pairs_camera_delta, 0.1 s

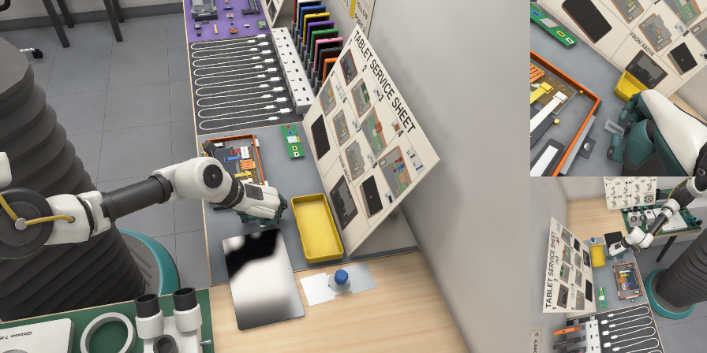R -3 95 927, 7 63 77, 98 -19 6, 12, tips 17 27 107, 17 66 108, 7 43 74, -10 40 65, -21 39 59. Base. Camera 1541, -2 -64 -77

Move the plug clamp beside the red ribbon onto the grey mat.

position x=-6 y=-32 z=-7 rotation rx=+0.2 ry=+0.2 rz=-0.1 grip=-5 thumb thumb_x=+1 thumb_y=+3 thumb_z=-2 index index_x=+1 index_y=-3 index_z=-1 middle middle_x=+0 middle_y=+0 middle_z=-1 ring ring_x=+0 ring_y=+0 ring_z=+0 little little_x=+0 little_y=+0 little_z=+0
